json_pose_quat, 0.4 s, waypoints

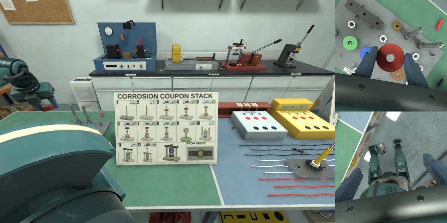R 335 -111 449, 0 0 -100, 0 -100 0, 110. L 93 787 193, 15 39 -91, 92 -39 -2, 47. Base. Head 44 34. Camera 93 62 507, 60 57 -56, 69 -72 0
{"right": {"position": [0.335, -0.111, 0.449], "rotation": [0.000, 1.000, 0.000, 0.000], "gripper": 0.110}, "left": {"position": [0.093, 0.787, 0.193], "rotation": [0.125, -0.815, -0.538, -0.174], "gripper": 0.047}, "base": [0.000, 0.000, 0.000], "head": [0.766, 0.595]}

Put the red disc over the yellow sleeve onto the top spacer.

{"right": {"position": [0.335, -0.110, 0.449]}, "left": {"position": [0.215, 0.706, 0.243], "rotation": [0.087, -0.909, -0.347, -0.216], "gripper": 0.038}}
